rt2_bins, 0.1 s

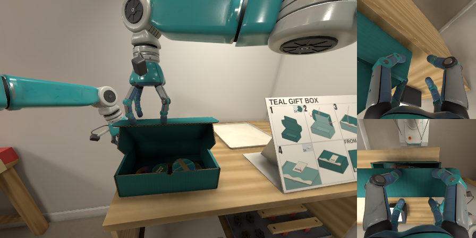R 471 34 239, -11 0 -99, 71 70 -7, 82, tips 0 -48 123, 48 0 123, 0 48 123, -48 0 123. L 620 150 63, 13 -26 -96, 5 97 -25, 60, tips 0 37 123, 37 0 124, 0 -36 123, -37 0 123. Base. Camera 169 -10 342, 93 -9 -35, -10 -100 0

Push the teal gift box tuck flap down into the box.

0 128 128 128 128 128 128 87 128 128 128 128 128 128 128 128 128 128 128 128 127 128 127 128 128 128 135 128 128 128 128 128 128 128 128 128 128 128 128 128 128 128
